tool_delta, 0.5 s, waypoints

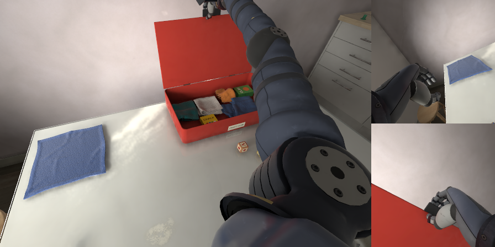R 97 229 914, -14 81 57, -17 -59 79, 22, tips 15 30 123, 21 67 125, 4 69 125, -13 68 122, -28 70 109. L -476 423 40, -11 87 47, 48 46 -74, 30, tips 15 -25 124, 21 -69 125, 4 -70 125, -13 -69 122, -28 -72 109. Base. Head -45 46. Camera 647, 0 72 69, 100 0 0

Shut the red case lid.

R497495495500500499493t500504500i500496500m500497500r500495500l500500500 L500500500500500500501t500500500i500500500m500500500r500500500l500500500 B500500500
